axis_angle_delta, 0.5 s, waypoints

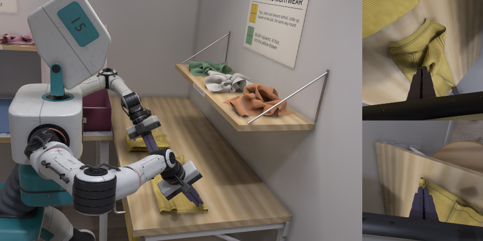R 515 -234 832, 59 26 -77, -79 0 -61, 2. L 435 49 841, 38 -48 -79, 78 -30 55, 2. Base. Camera 143 -1171 1504, 27 89 -36, 96 -26 9

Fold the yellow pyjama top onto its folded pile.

right position: 0.0 0.0 0.0; rotation: -0.50 -0.79 -0.35 0.1; gripper: 0.2
left position: -1.0 -1.1 -0.4; rotation: -0.23 0.35 0.91 3.8; gripper: 0.3
